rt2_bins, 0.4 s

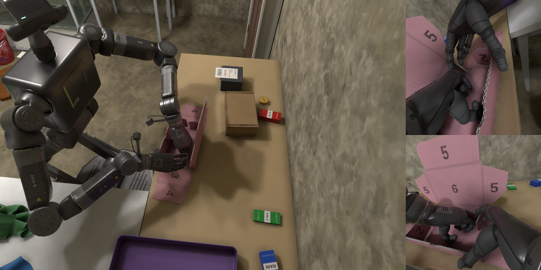R 450 -57 64, 6 72 -69, 100 -2 7, 96, tips 16 -19 120, 23 108 123, 13 113 122, -14 106 121, -27 105 102. L 463 -1 -1, 1 -1 -100, -67 74 -1, 18, tips 17 -24 107, 17 -70 108, 6 -44 74, -10 -41 66, -21 -39 60. Base. Camera 715 -626 1053, -14 57 -81, 97 25 1

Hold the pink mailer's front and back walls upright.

0 128 128 128 128 128 128 0 128 137 131 128 122 129 130 127 128 127 119 131 128 125 131 128 128 128 128 128 128 200 128 128 128 128 128 128 128 128 128 128 128 128 128 128 128 128 128 128
